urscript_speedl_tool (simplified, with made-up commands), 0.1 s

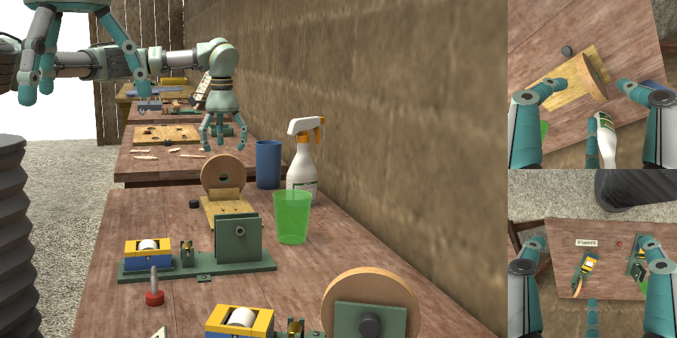R -216 46 629, 0 100 0, 28 0 96, 142, tips 0 -82 147, 71 41 147, -71 41 147. L -85 256 1397, 0 100 0, -19 0 98, 83, tips 0 49 146, 43 -25 147, -43 -25 147. Base. Camera 420, 0 23 97, 100 0 0

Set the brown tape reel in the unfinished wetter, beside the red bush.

right: speedl(in_tool([0.000, 0.000, 0.000, 0.00, 0.00, 0.00]), a=5)
right: rq_move(0)
right: set_thumb([0.000, 0.000, 0.000])
right: set_index([0.000, 0.000, 0.000])
right: set_middle([0.000, 0.000, 0.000])
left: speedl(in_tool([-0.005, -0.004, 0.093, 0.00, 0.00, 0.00]), a=5)
left: rq_move(146)
left: set_thumb([0.000, -0.043, 0.000])
left: set_index([-0.033, 0.022, 0.000])
left: set_middle([0.037, 0.021, 0.000])
set_base([0.000, 0.000, 0.00])
